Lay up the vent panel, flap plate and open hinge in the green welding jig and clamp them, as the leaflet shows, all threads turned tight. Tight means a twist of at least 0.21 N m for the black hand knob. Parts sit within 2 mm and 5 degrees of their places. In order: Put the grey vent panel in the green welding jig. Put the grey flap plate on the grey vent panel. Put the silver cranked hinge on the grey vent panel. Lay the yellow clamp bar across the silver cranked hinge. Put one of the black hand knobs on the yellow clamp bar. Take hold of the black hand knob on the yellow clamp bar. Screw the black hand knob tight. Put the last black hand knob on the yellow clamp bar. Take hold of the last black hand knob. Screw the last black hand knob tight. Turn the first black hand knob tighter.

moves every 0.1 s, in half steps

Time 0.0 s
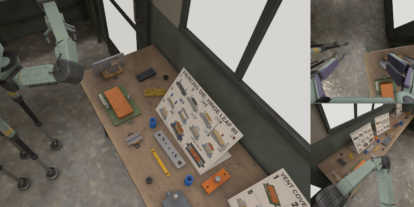C555 R378707499494599511594502535120e413678414

hold
B499503496
B496510484
B493519469
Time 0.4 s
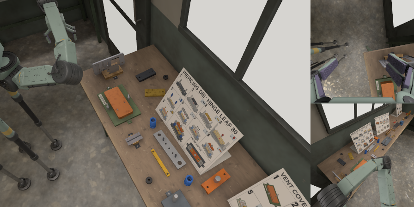C555 R379707498494599511595502532120e411678413

B491527457
B489533449
B489535446
B490532449
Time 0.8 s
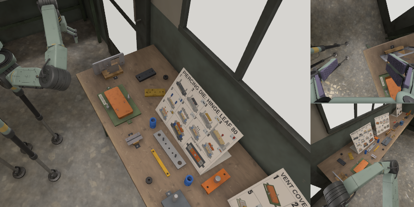C555 R382707495496599512599502517120e401678405

B491528455
B493520467
B495512481
hold
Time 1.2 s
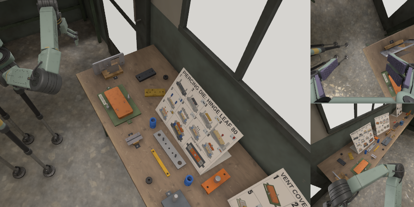C555 R383707492497599512600502508120e393678401

hold
hold
hold
hold
hold
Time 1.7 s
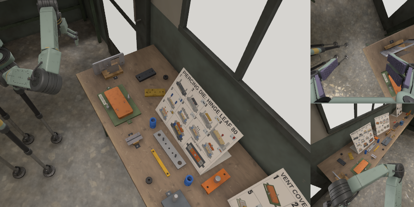C555 R383707492497599512600502509120e393678401

R517506500501500501460
R538512498504498501460
R562518499511494505460
R579522498520490511460e504556470
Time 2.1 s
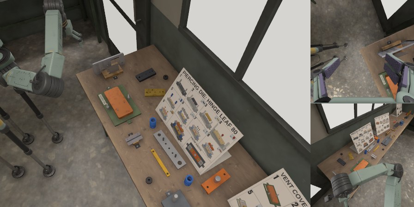C555 R391709492495599516599503511108e395684399

R592524497529486514460e496562463
R593522495533484515460e502576472
R596524495534484513460
R595524497536486512464
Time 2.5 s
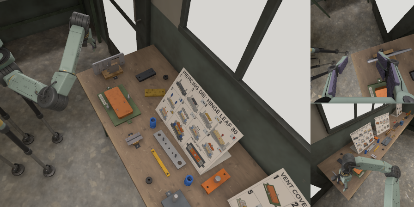C555 R411714491480591537596511524072e396700394

R595522497537486511500
R596520495537486511500
R598522497537486511500
R599524498538488509500
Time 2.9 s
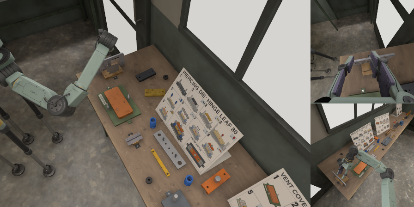C555 R433719490467575558592511538046e399717398

R593522498538490509500
R593522498537490508500
R596526501538490506500
R591530504535492506500
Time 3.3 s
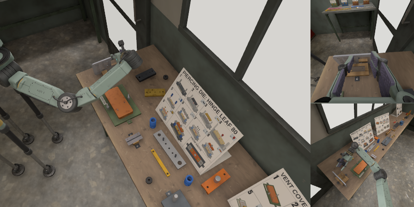C555 R454725490457553573587505548046e404725410

R574536507526494505500
R555534512516498501500
R529532516507500498500
R503528517
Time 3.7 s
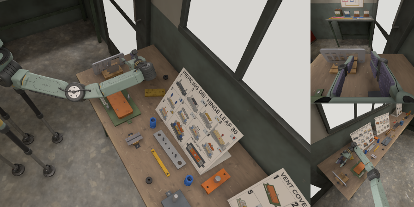C555 R466733492453541578586500551046e408724423

R497518511
R499504504
hold
hold
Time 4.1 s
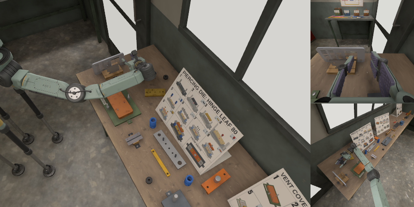C555 R466735493453541578586500551046e408726423

R490516510
R479534524501500501500
R474544533
R472542534
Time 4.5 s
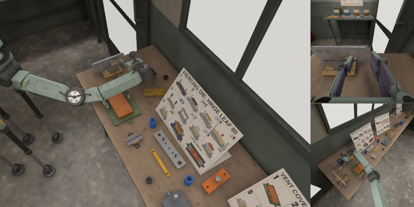C555 R462741498453541579586500551046e406733421

R477532530
R482522527
R486514523
R488510521
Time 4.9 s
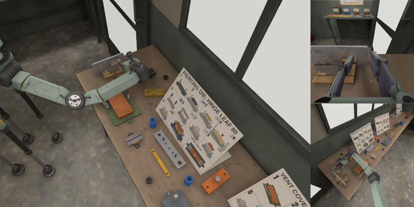C555 R457747504453540579586500551046e405738421

R489510517
R490508516
R495504509
hold
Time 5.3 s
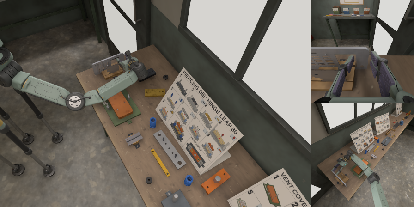C555 R455749507453541579586500551046e404740421

R500500500
R500500500500500500478
hold
hold
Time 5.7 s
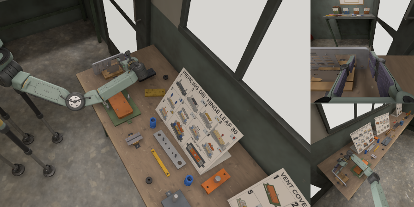C555 R455749507453541579586500551035e404740421

hold
hold
hold
hold
hold
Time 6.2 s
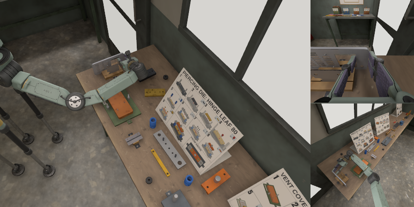C555 R455749507453541579586500551033e404740421

R500480500
R500458500499500501500
R500436494494502503500
R503424486487502507500
